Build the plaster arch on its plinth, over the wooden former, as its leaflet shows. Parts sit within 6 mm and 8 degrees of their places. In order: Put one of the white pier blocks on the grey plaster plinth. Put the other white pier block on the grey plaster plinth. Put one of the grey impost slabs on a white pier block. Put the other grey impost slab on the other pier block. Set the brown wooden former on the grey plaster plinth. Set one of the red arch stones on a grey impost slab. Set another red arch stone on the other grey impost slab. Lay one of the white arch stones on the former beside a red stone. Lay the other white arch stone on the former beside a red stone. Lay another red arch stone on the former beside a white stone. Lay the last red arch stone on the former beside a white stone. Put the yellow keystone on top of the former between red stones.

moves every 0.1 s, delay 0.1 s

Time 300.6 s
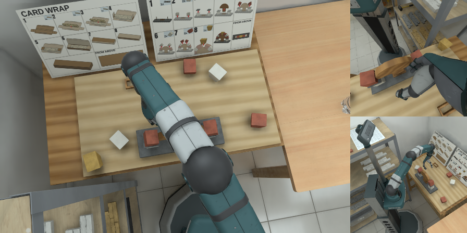C577 R498720305567574505447553434067t515506624i521588625m504588625e517634254

R519504521518533499500
R518505521518534500500
R518505520517535501500
R518505520516535502500
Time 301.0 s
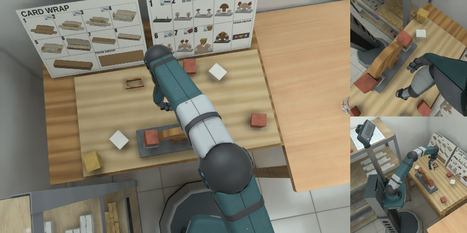C577 R505722313567574489426565483067t515506624i521588625m504588625e525628255

R519505520516535503500
R519506519516535505500
R519506518515535506500
R519506517514535507500
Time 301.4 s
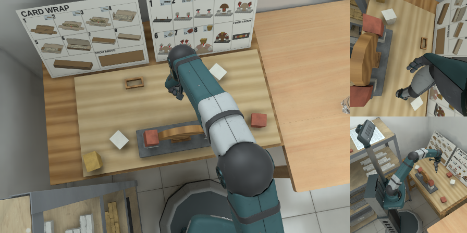C577 R513725321553581475428559537067t515506624i521588625m504588625e533623254

R519507517514534508500
R519507517514534509500
R520508517514534511500
R520509516514534512500
